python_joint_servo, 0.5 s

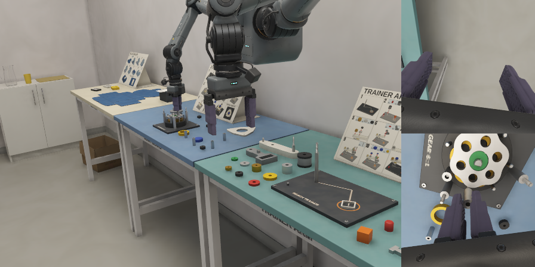R joints -20 110 -31 117 -36 -2 -19, 260 -520 112, 0 0 -100, -73 -68 0, 13. L joints 1 113 -14 100 -74 20 17, 349 600 322, 0 0 -100, 99 13 0, 94. Torso joints 549. Base. Camera 652 1496 601, -23 -93 -30, -96 26 -7
right.servo_j([-0.346, 1.928, -0.538, 2.039, -0.620, -0.040, -0.338])
right.gripper.move(0.013)
left.servo_j([0.024, 1.969, -0.241, 1.740, -1.291, 0.354, 0.301])
left.gripper.move(0.094)
torso.move(0.549)
base.move(0.000, 0.000, 0.000)

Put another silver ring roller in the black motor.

right.servo_j([-0.398, 1.898, -0.499, 2.028, -0.618, -0.066, -0.343])
right.gripper.move(0.000)
left.servo_j([0.023, 1.969, -0.242, 1.740, -1.290, 0.354, 0.301])
